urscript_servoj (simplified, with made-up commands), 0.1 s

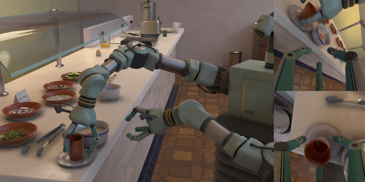R joints -61 137 47 70 -95 74 -13, 646 -418 50, 30 -9 -95, -93 -24 -28, 81, tips 0 -48 146, 42 24 146, -42 24 146. L joints 73 -3 -70 93 -140 55 3, 474 -307 96, 22 -89 -41, 10 -39 91, 50, tips 0 33 147, 28 -16 146, -28 -17 147. Torso joints 350. Camera 1209 432 557, -68 -67 -30, -69 72 -2
right: servoj([-1.0582, 2.3979, 0.8283, 1.2293, -1.6511, 1.2925, -0.2242])
right: rq_move(110)
right: set_thumb([0.000, -0.048, 0.146])
right: set_index([0.042, 0.024, 0.146])
right: set_middle([-0.042, 0.024, 0.146])
left: servoj([1.2666, -0.0607, -1.2133, 1.6298, -2.4434, 0.9672, 0.0558])
left: rq_move(166)
left: set_thumb([0.000, 0.033, 0.147])
left: set_index([0.028, -0.016, 0.146])
left: set_middle([-0.028, -0.017, 0.147])
set_torso([0.350])

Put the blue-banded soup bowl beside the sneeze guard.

right: servoj([-1.0232, 2.4079, 0.8223, 1.2140, -1.6380, 1.3316, -0.2566])
right: rq_move(109)
right: set_thumb([0.000, -0.049, 0.146])
right: set_index([0.042, 0.025, 0.146])
left: servoj([1.2665, -0.0604, -1.2132, 1.6307, -2.4440, 0.9676, 0.0564])
left: rq_move(165)
left: set_middle([-0.028, -0.016, 0.147])
